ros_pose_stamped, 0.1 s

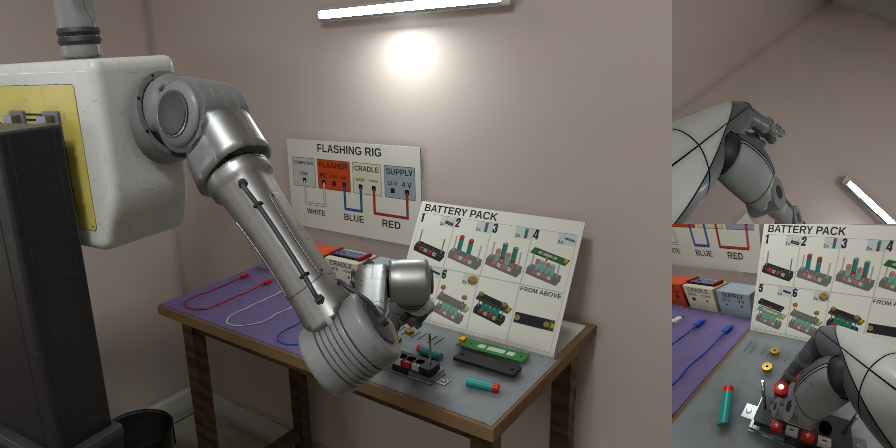R 477 -304 89, 6 52 -85, 99 -11 0, 5, tips 16 36 134, 17 66 136, 7 48 68, -11 46 60. L 514 351 608, 81 -56 17, -47 -80 -36, 104, tips 9 10 133, 25 -112 135, 7 -113 135, -11 -113 131. Base. Camera -581 -920 662, 79 56 -27, 56 -82 -6
right_pose: {position: {x: 0.4772, y: -0.3039, z: 0.0887}, orientation: {x: -0.718, y: -0.640, z: -0.203, w: 0.183}}
right_gripper: {position: 0.0048}
right_thumb: {thumb_x: 0.0161, thumb_y: 0.0359, thumb_z: 0.1341}
right_index: {index_x: 0.0167, index_y: 0.0656, index_z: 0.1357}
right_middle: {middle_x: 0.0070, middle_y: 0.0483, middle_z: 0.0679}
right_ring: {ring_x: -0.0109, ring_y: 0.0464, ring_z: 0.0601}
left_pose: {position: {x: 0.5142, y: 0.3509, z: 0.6080}, orientation: {x: 0.568, y: -0.303, z: 0.761, w: 0.085}}
left_gripper: {position: 0.1037}
left_thumb: {thumb_x: 0.0088, thumb_y: 0.0099, thumb_z: 0.1331}
left_index: {index_x: 0.0249, index_y: -0.1125, index_z: 0.1348}
left_middle: {middle_x: 0.0065, middle_y: -0.1125, middle_z: 0.1353}
left_ring: {ring_x: -0.0114, ring_y: -0.1132, ring_z: 0.1313}
base: {forward: 0.0000, left: 0.0000, turn_left: 0.000}

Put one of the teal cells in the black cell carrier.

right_pose: {position: {x: 0.4771, y: -0.3037, z: 0.0835}, orientation: {x: -0.718, y: -0.640, z: -0.203, w: 0.183}}
right_gripper: {position: 0.0000}
right_thumb: {thumb_x: 0.0173, thumb_y: 0.0437, thumb_z: 0.1319}
right_index: {index_x: 0.0179, index_y: 0.0573, index_z: 0.1334}
right_middle: {middle_x: 0.0069, middle_y: 0.0479, middle_z: 0.0684}
right_ring: {ring_x: -0.0108, ring_y: 0.0459, ring_z: 0.0604}
left_pose: {position: {x: 0.5144, y: 0.3506, z: 0.6080}, orientation: {x: 0.567, y: -0.303, z: 0.761, w: 0.085}}
base: {forward: 0.0001, left: 0.0002, turn_left: 0.000}
